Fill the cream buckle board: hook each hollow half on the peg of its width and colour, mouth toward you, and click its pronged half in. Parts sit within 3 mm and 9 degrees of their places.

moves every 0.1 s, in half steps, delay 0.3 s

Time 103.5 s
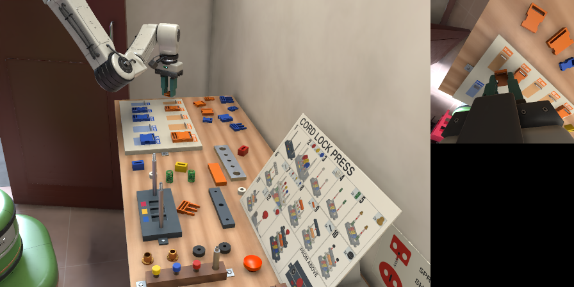C529 R463661634500600500585501447025e429615556

R505516516499572497500e474522536
R505520512501554498500
R504522508500536500500
R503514505500518500500
R499506502500506500500
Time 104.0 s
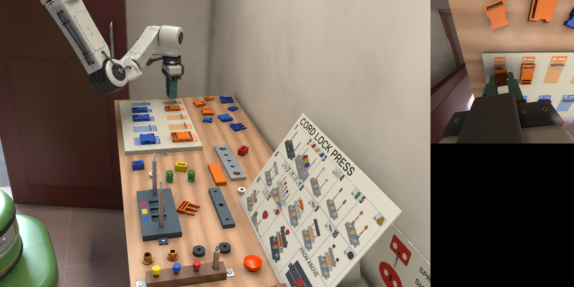C529 R465664638500600500538500407025e423621565

R500500500501502498500
R500500500
R500500500500500500500
hold
hold
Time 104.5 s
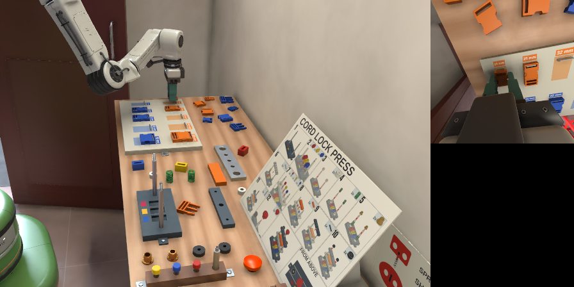C529 R465667639501600500526500403025e421623568

hold
R498500499
R497502501
R497504501
R500506500
R500508500
R500510500
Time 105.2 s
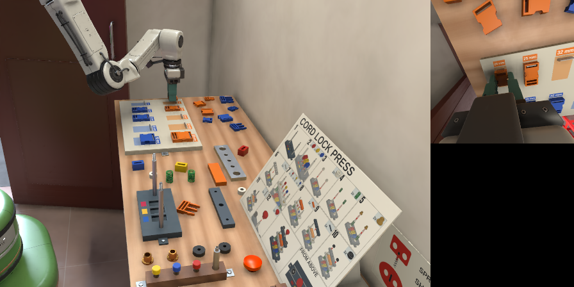C529 R465668639500600500526500403025e421623568

R498510499
R500508500
R500506500
hold
hold
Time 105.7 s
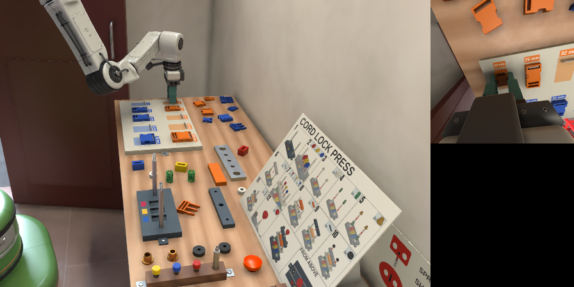C529 R465670639500600500526500403025e420623568

R500500500
hold
R500500500500498500510
hold
R500498500500500500500
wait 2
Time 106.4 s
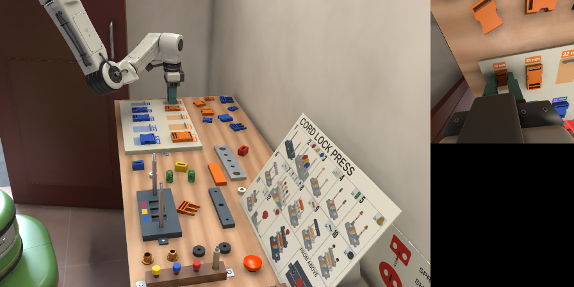C529 R465671639500600500527500404025e420623568

hold
hold
hold
R500478500500500500520
R504458501500498500500
R527456506500492500500
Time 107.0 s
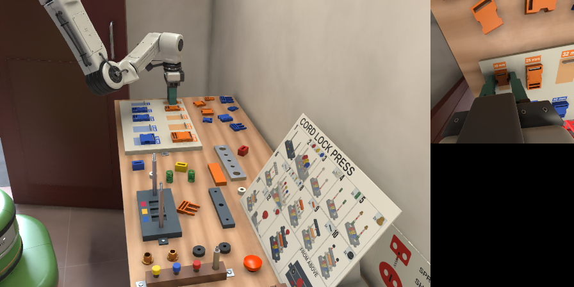C529 R465671639500600500526500404035e420623568

R554468515500484500500e565462506
R583482524500476500500e586446514
R600496529502470501500e588438526
R596514528502472501500
R576528519502478501500
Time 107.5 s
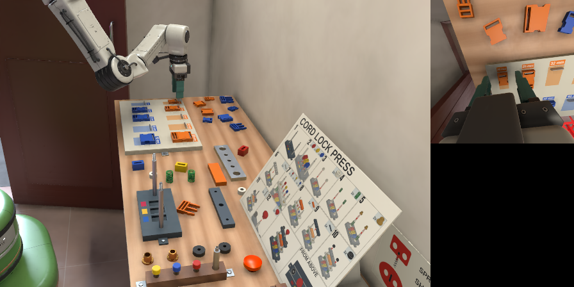C529 R476662642500600499537499407055e432616570

R544538512500486500500
R520540504
R504528501
R501512498
R500504500
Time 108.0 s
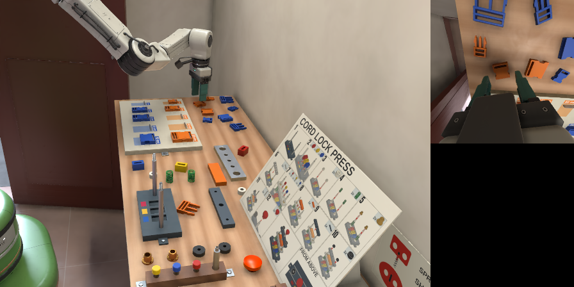C529 R492669647499600500552500414055e443607577

hold
R500500500
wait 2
R500512500500498500500
R499524502500498500476
R497522501
